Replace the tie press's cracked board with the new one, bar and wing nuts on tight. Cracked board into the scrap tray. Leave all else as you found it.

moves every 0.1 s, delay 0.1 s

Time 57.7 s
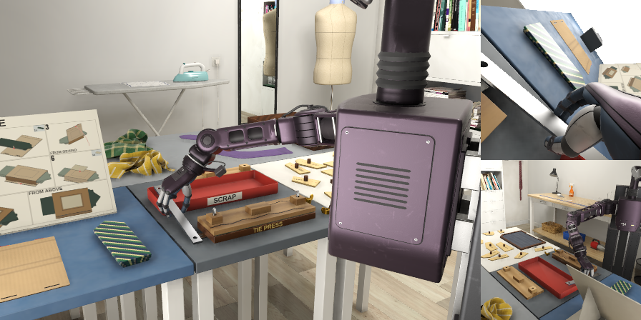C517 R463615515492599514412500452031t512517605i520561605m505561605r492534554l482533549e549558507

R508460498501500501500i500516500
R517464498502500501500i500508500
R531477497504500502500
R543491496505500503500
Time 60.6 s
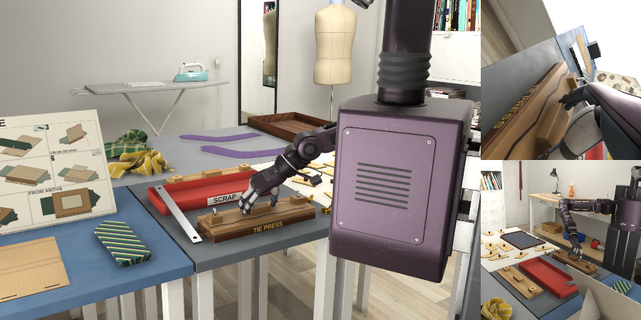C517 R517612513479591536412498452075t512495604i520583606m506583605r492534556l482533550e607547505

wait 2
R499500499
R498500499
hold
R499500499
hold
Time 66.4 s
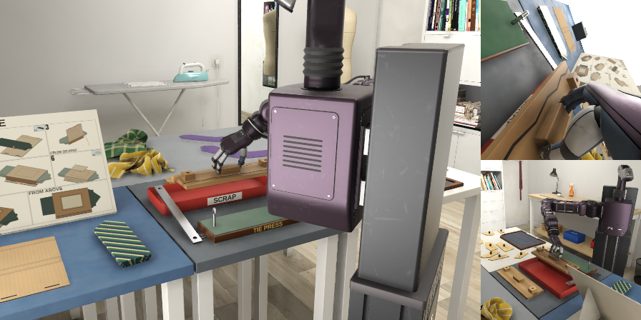C517 R498597551479591536412498452054t512506604i520573605m505573605r491536547l482535543e591545541

R477503524500501499500
R474510528
R479516522499501499500
R488522513
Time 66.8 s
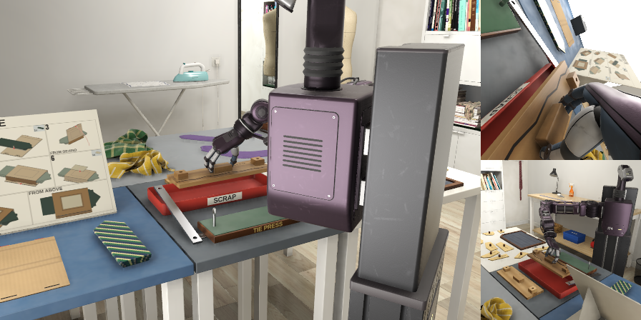C517 R491599559480591535412499453054t512506604i520573605m505573605r491536547l482535543e583546545

R495526504
R499527499
R500525498
R501518499
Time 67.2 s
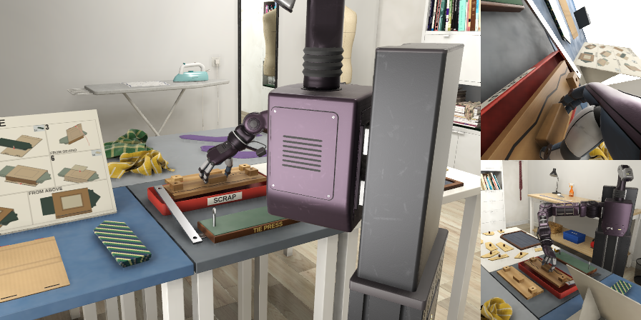C517 R487610562480592535412499453054t512506604i520573605m505573605r491536547l482535543e577550546

R501512499
hold
R500501498
hold
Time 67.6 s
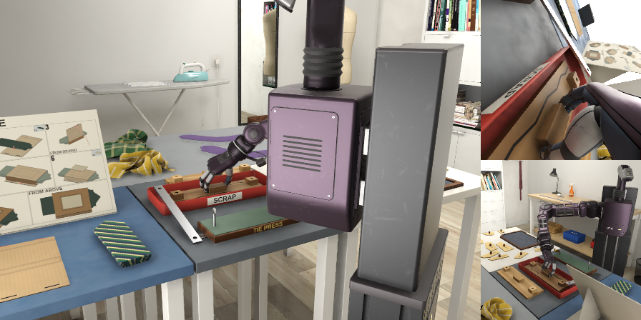C517 R488616562480592535412499453054t512506604i520573605m505573605r491536547l482535543e576551546

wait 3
Rt501518499i499491500m500491499
Rt500506500i500497500m500497500
Rt500499500i500501500m500501500
Rt500497500i500503500m500503500
Rt500496500i500505500m500505500
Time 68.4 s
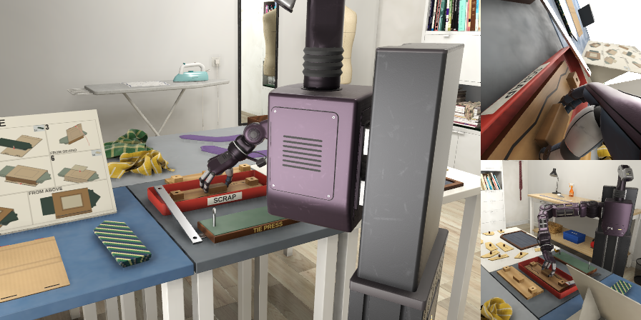C517 R488616562480592535412499453058t512504604i520574605m506575605r491536547l482535543e576552546

hold
Rt500497500i500501500m500501500r500500501l500499502
Rt500499500r500497503l501498503
Rr500498505l500499504
Rr500499503
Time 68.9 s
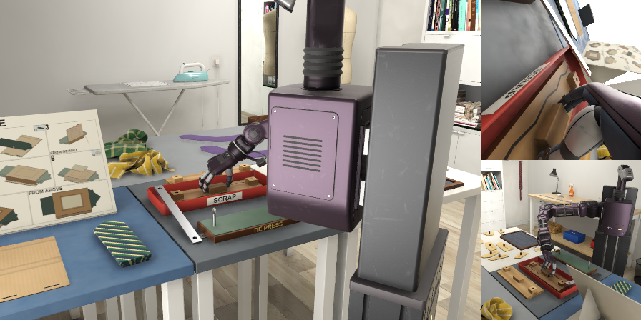C517 R488616562480592535412499453065t512500604i520578605m506578605r492535548l482534545e576551546

Rt501501500r500500502l500500501
Rr500500502l500500501
Rl500500501
Rr500500502
R499492499t500494500i500506500m500506500r500500502l501500501
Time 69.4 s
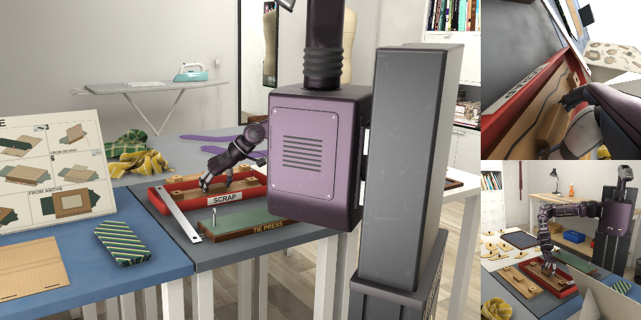C517 R488616562480592535412499453064t513501604i520578605m506578605r492534553l481534548e576551546

R499477499l501500501
R499468506
R498470519r500500501l500500501
R497481532501500500500
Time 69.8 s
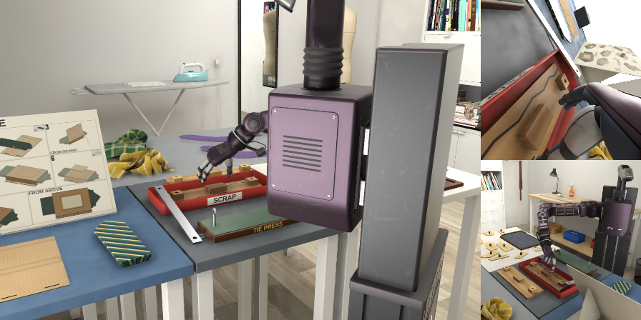C517 R487607564480592535412499453076t513495604i520584605m506583605r492534555l482533549e577550546

R495494540
R494501545
R494503546501499501500l500499501
R495503545e470506505
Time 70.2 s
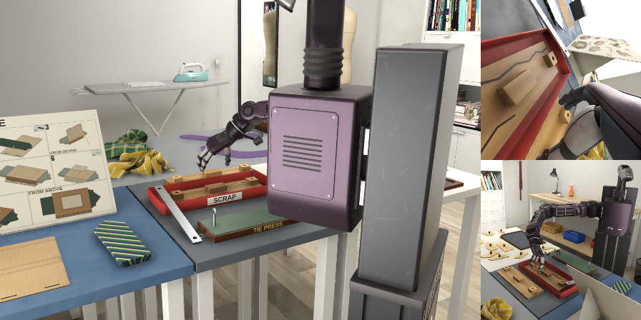C517 R486604581480591535412499453076t513495604i520584605m506584605r492534556l482533549e572550548

R496503546
R497502536
R499502518
hold
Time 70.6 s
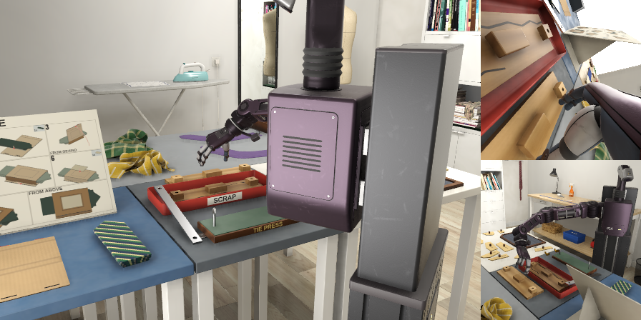C517 R484606598478591535412498452076t513495604i520584605m506584605r492534556l482532550e559554549

hold
hold
R500499499
hold
R500499498
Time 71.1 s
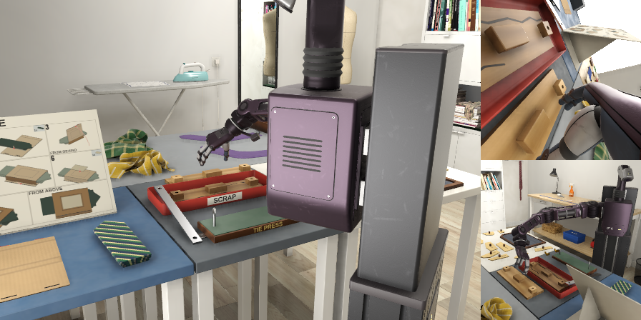C517 R484606598479591536412498452076t513495604i520584605m506584605r492534556l482532550e558554549

hold
hold
hold
R498509502
R496518505
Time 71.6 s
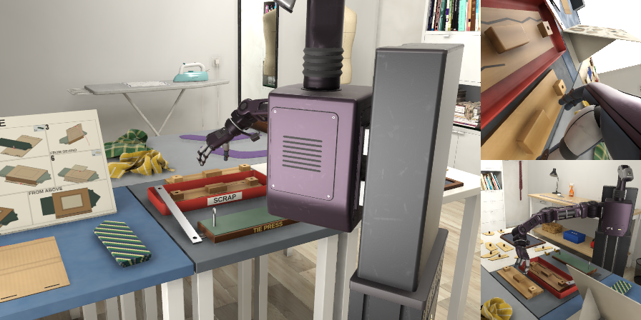C517 R484606598479591536412498452076t513495604i520584605m506584605r492534556l482532550e558554549

R495521505
R497518503
R499515501
R500512499
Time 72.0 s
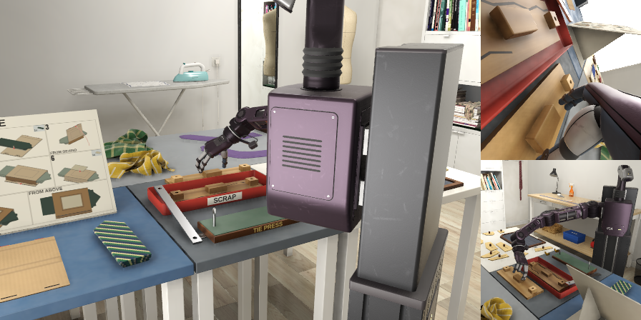C517 R483613600479591536412498452076t513495604i520584605m506584605r492534556l482532550e553558548

R501507499
hold
hold
hold
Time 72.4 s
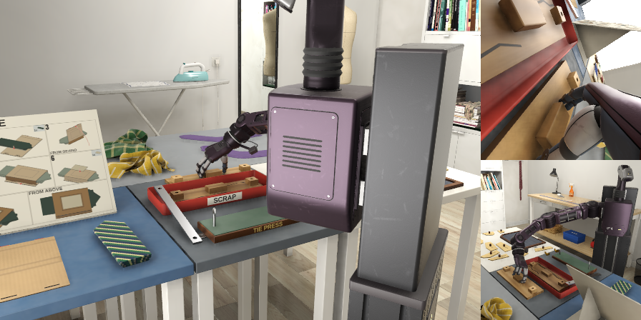C517 R483617601479591536412498452076t513495604i520584605m506584605r492534556l482532550e551560548

Rt500506500i500495500m500495500
hold
Rt500505500i500496500m500495500
Rt500505500i500496500m500495500
Rt500505500i500495500m500495500
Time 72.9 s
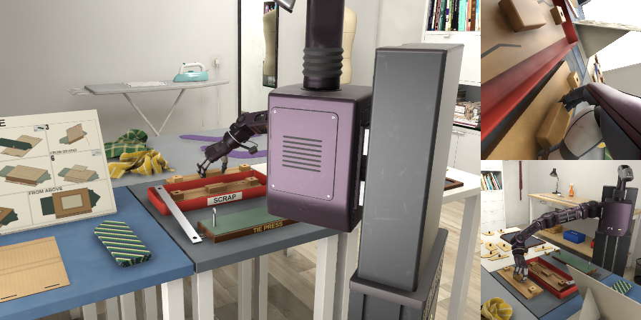C517 R483617601479591536412498452065t513501604i520579605m506578605r492534556l482532550e551560548

Rt500505500m500495500
R500500499t500505500i500495500m499500500
Rt500501500i500499500m500499500
Rt500509500i500496500m500495499r500500499l501500499
Rt501518499i499491500m500490499r500500497l501500498
Rt501524497i499488500m500488498
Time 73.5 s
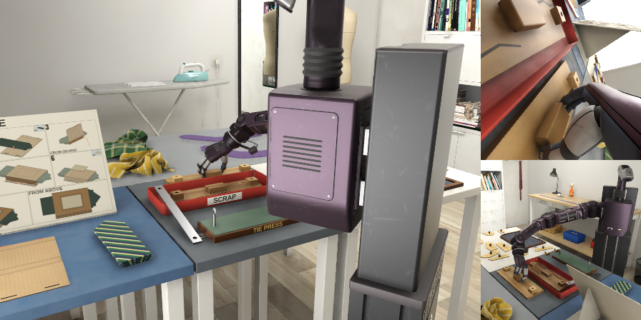C517 R483617601479591536412498452056t513506605i520575605m505575605r492534555l482532550e551560548

Rl501500498
R500496498t501524497i500487500m500487498r500500498l501500498
R500490498t501523497r500500498
R500480498r500500498l500500498
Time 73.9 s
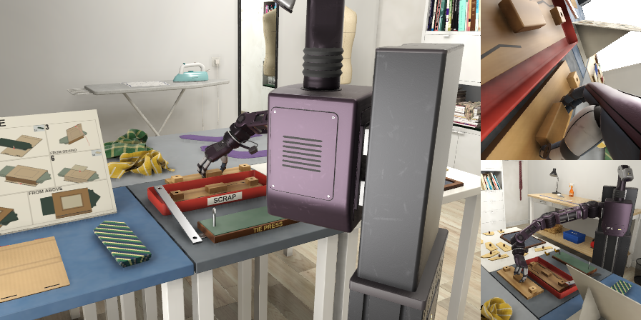C517 R483616600479591536412498452055t513507605i520574605m506574605r492533552l483533547e551560548

R501471497
R503467494r500500498l500500498
R505466490
R508469484e524482502
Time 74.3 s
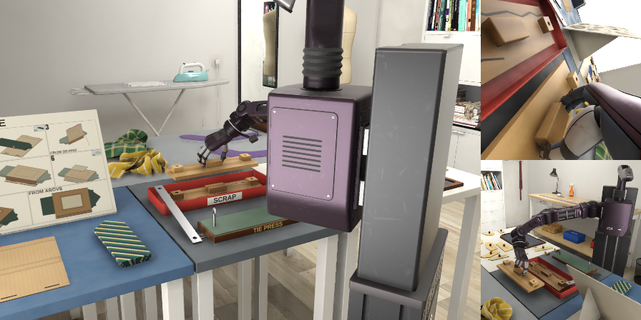C517 R484606599479591536412499452055t513507605i520574606m506574605r492533550l482533545e556555549

R512474477r500501498l500501499
R512483479
R507491487
hold
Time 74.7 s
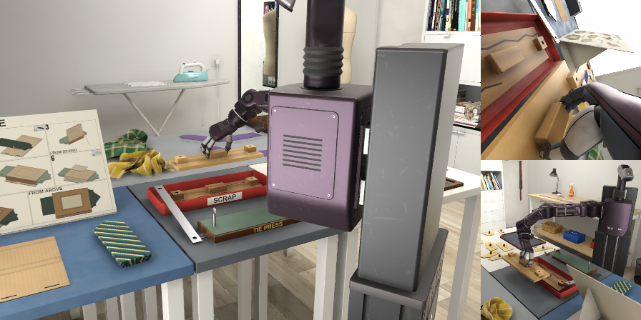C517 R488597592479591536412499452055t513507605i520574606m506574605r492534548l482534544e567549549

hold
hold
hold
B499501500
B493504500
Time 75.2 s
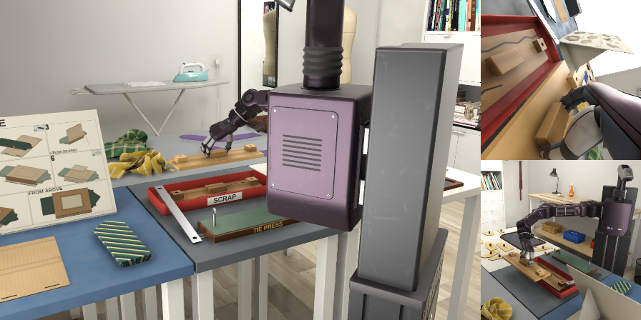C517 R488597592479591536412498452055t513507605i520574606m506574605r492534548l482534544e568549549

B481511500
B468519500
Rt502524496r500501499l500501499 B457525500
B451529501
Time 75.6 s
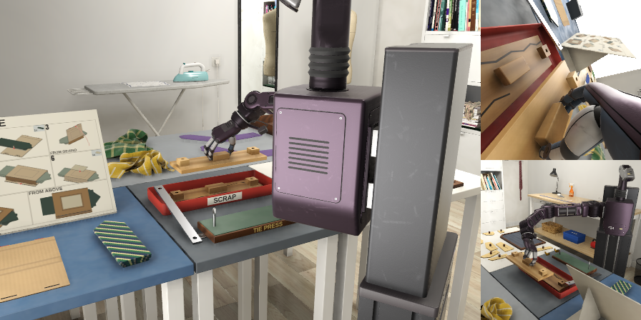C517 R491598585479591535412498452055t513507605i520574606m506574605r492534548l482534544e572549541

B449530501
B452528500
Rr499501500l500501500 B459524500
B470517500
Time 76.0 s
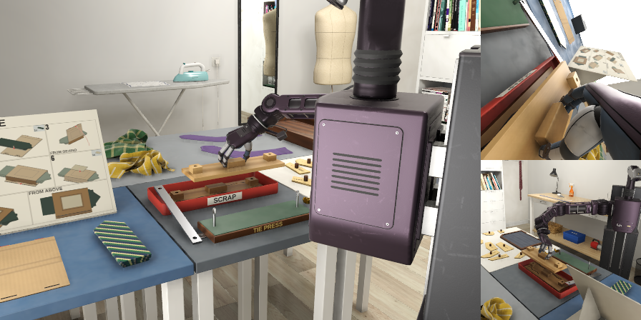C517 R503596563479591536412498452054t514507604i520574606m506574605r492535547l482535543e583549520

B483510500
hold
hold
hold
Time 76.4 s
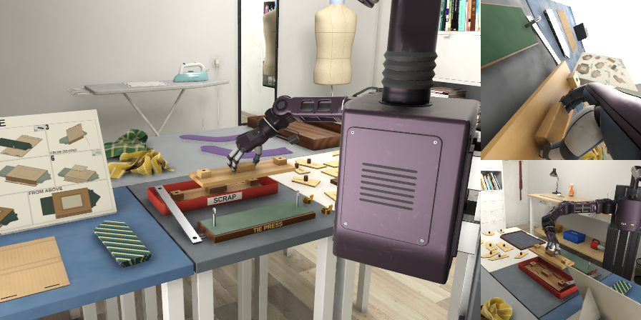C517 R508596554479591536412498452054t514507604i520574606m506574605r491536547l482536543e588549511

hold
hold
hold
hold
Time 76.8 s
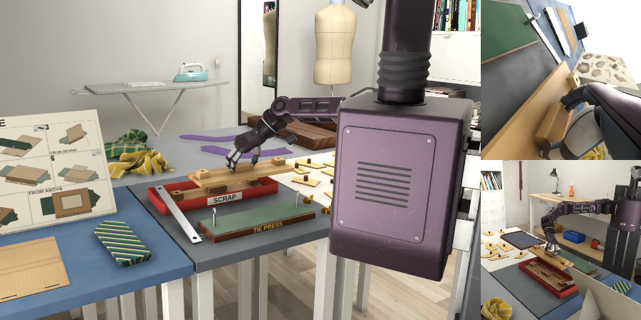C517 R507597555479591536412498452054t514507604i520574606m506574605r491536547l482536543e588549512

hold
R505498479
R510498459
R514498448
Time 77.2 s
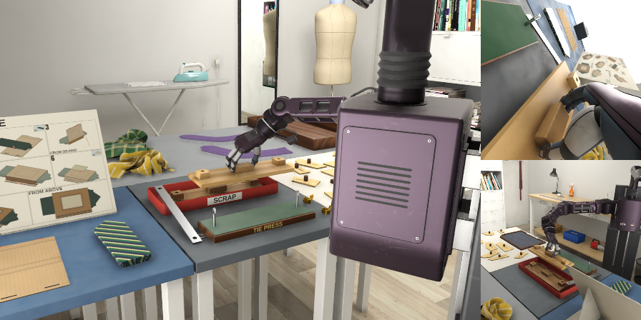C517 R508597552479591536412498452054t514507604i520574606m506574605r491536547l482536543e590549511

R513499447499500500500
R512499448
R512499449499500500500t500524496
R512499449499500500500
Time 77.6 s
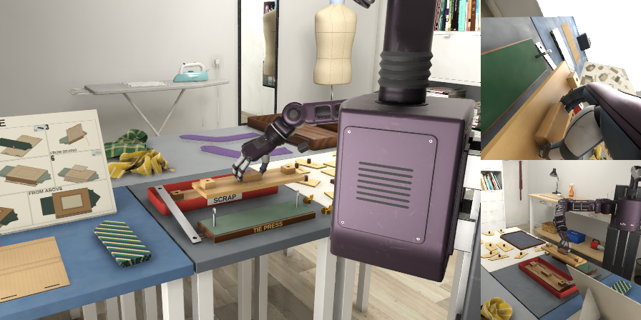C517 R513597531479591536412498453054t514507604i520574606m506574605r491536547l482536543e603546507

R511500452
R507500468499500500500
hold
R500499498
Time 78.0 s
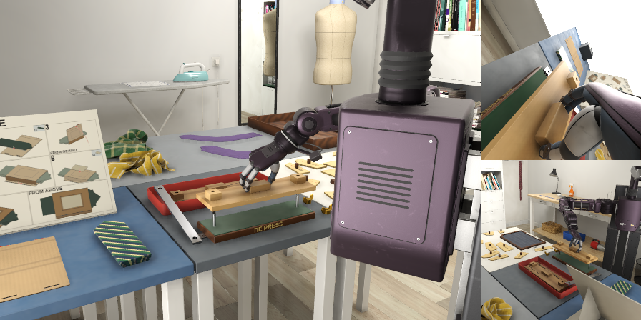C517 R517597513479591535412498453054t513507604i520574606m506574605r491536547l482536543e610544504

hold
hold
R499502500499499500500
R499506500499499499500
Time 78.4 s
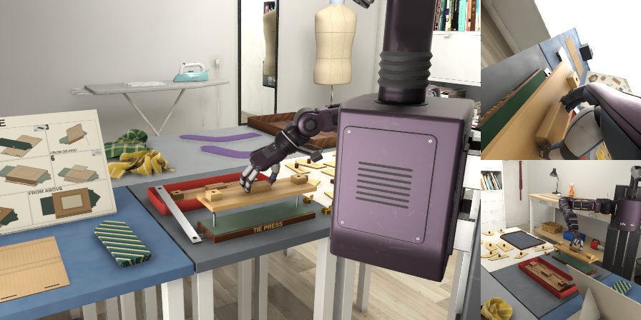C517 R517597513479591535412498453054t513507604i520574606m506574605r491536547l482536543e610544504

R500508500
R500507499
R500506499
R500506499
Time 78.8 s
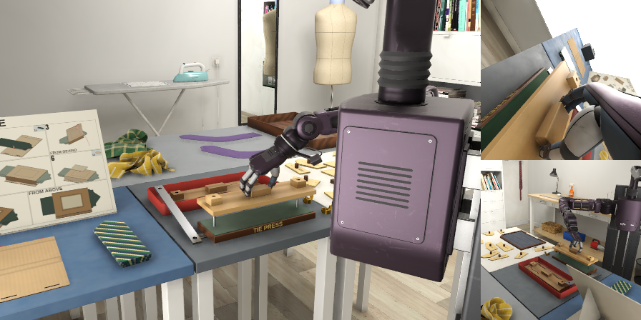C517 R517600514480592534412498452054t513507604i520574606m506574605r491536547l482536543e609545505

R500504499
hold
R499499498
hold
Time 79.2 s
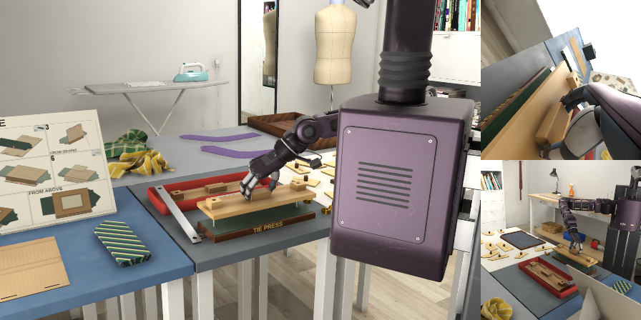C517 R517602514480592534412498452054t513507604i520574606m506574605r491536547l482536543e609545505

hold
R500499499
R500501499
R500506499
R500510498
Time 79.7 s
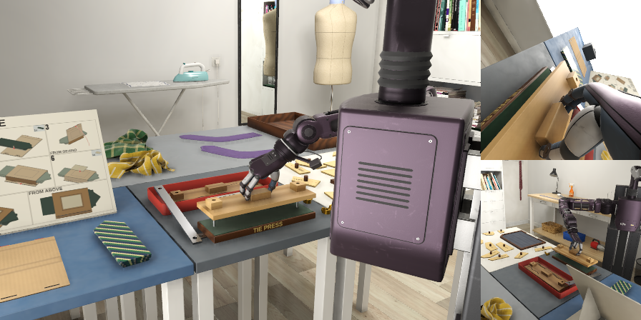C517 R517602514480592534412498452054t513507604i520574606m506574605r491536547l482536543e609545505

R500507498
hold
hold
R499507499
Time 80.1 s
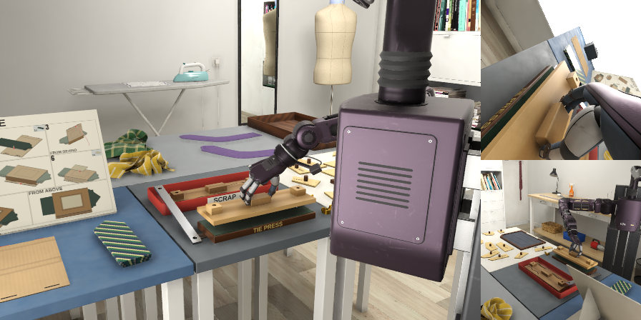C517 R517605513480592534412498452054t513507604i520574606m506574605r491536547l482536543e608546505

R499516499
R500517499
R500511499
R500504498
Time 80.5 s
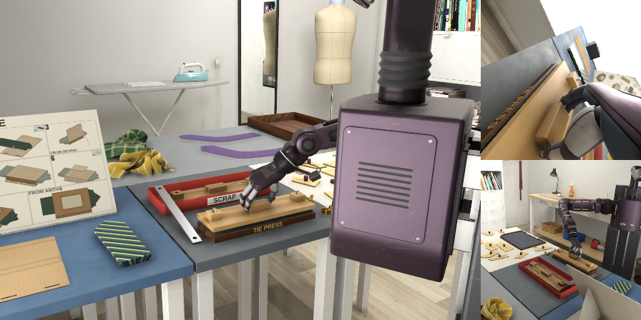C517 R517611514480592534412498452054t513507604i520574606m506574605r491536547l482536543e607547506

hold
R500499498
hold
hold
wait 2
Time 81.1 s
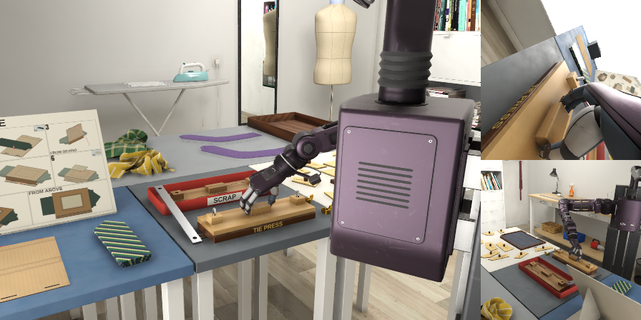C517 R517612513480592534412498452054t513507604i520574606m506574605r491536547l482536543e607547506

R499500499
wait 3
Rt500512500i499494500m500494500
Rt501500500i501500500m500499500
Rt500498500i500502500m500502500
R500500500t500496500i500504500m500504500
Rt500492500i500507500m500507500r500500501l500500501
Rt500494500i500507500r500499504l501498504
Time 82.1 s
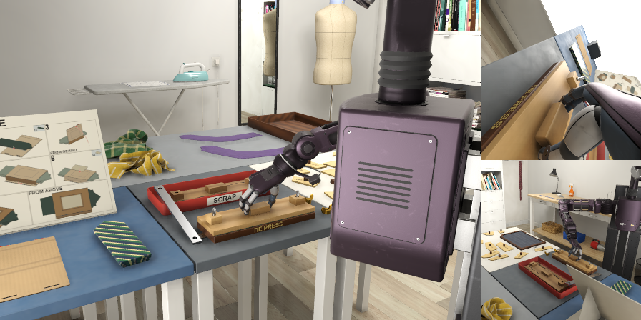C517 R517612514480592534412498452062t513503604i520577606m506577605r491536547l482536543e606547506

Rt500497500i500502500m499501500r500499503l500499503
Rt500501500i499497500r500499505l501498504
Rr500499504l500499503
Rm500499500r500499504
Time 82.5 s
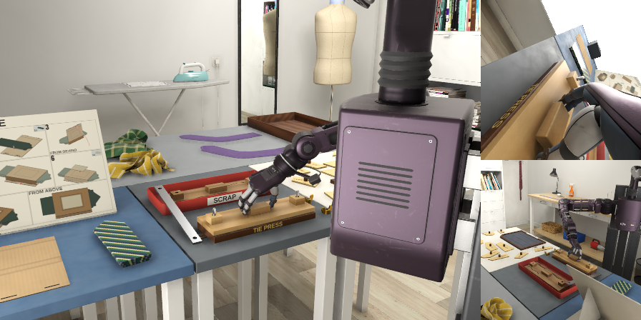C517 R517612514480592534412498452069t513499604i520580606m505580605r491534552l482533547e606547506

Rr500500502
Rl501500501
Rr500500501
R499497499
R499483499l500500501
R497468499
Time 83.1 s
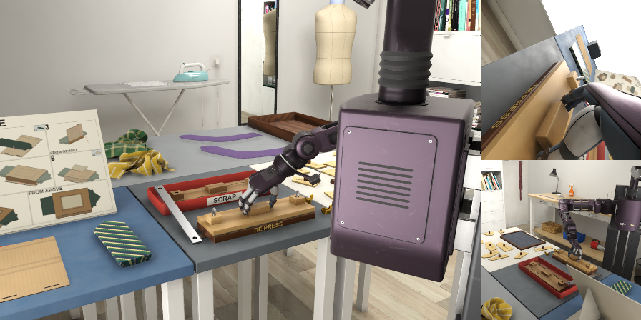C517 R517612514480592534412498452067t513499604i520579606m505580605r491534556l482533550e606547506

R486464498499500499500
R472470499497500498500
R456484500495500497500
R446496500494500496500e445508515
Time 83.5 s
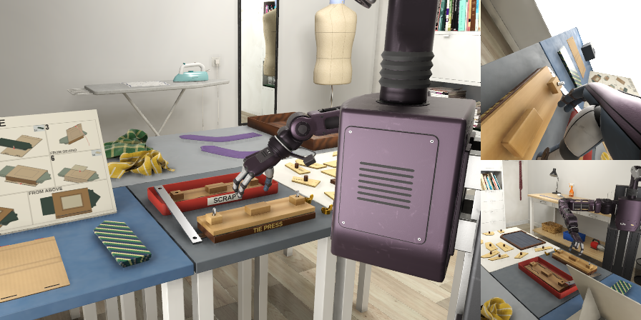C517 R513600513480592533412498452067t513499604i520579606m505580605r491534556l482533550e604547507

R441502499494500496500e438506512
R441503499495500496500
R441503499495500497500
R443504500495501497500
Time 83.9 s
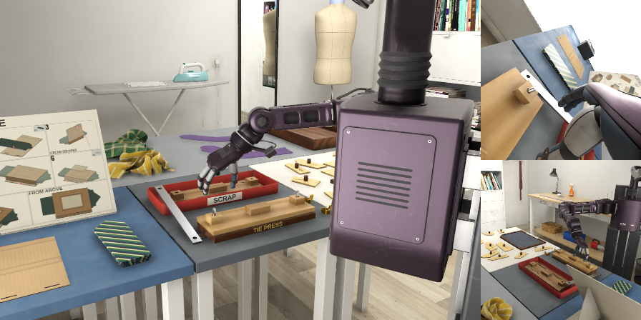C517 R489599514486596524412499452067t513499604i520579606m505580605r491534556l482533550e580550512

R450510500495501497500
R460516499496500497500
R477512499
R493505499
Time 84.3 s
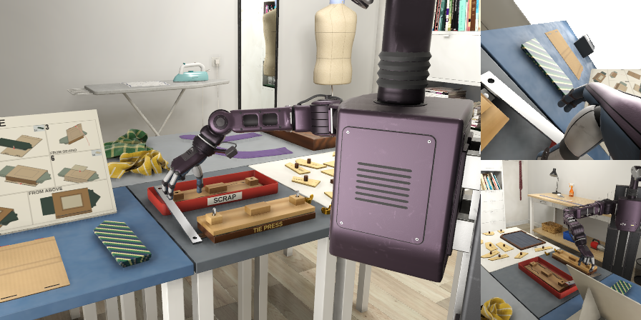C517 R468603514491598516412500452067t513499604i520579606m505580605r491534556l482533550e556554510

hold
hold
hold
hold
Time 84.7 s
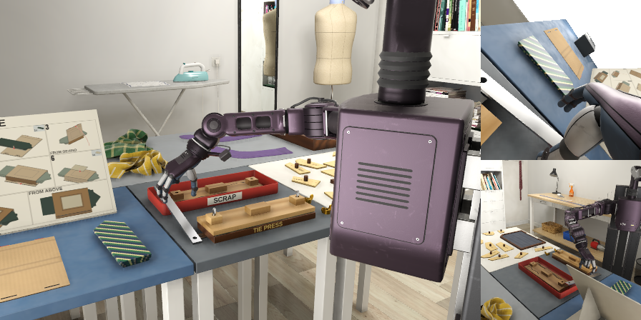C517 R466604514491598516412500452067t513499604i520579606m505580605r491534556l482533550e554554509

R496509499t500506500i500495500m500494500
R494518500t500512500i500489500m500488500
R494521500t500512500i500489500m500488500
R496517500t500510500i500490500m500490500
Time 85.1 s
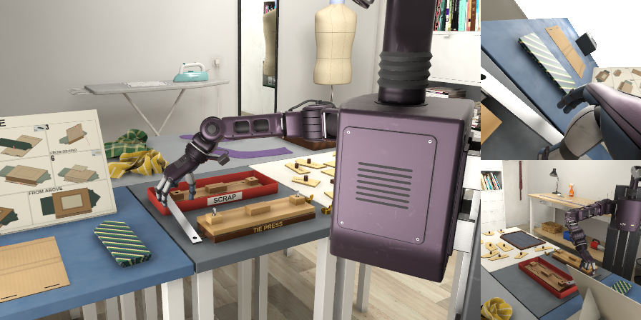C517 R465608514491598516412500452056t513505605i520574606m505574605r491534556l482533550e552556508

R498514500i500498500m500497500r500500499l500500499
R499511500t499502500i500497500m500497500r500500499l501500500
R499507500t500504499i500496499m500496499
Rt501512498i500491499m500492498r500500498l500500498
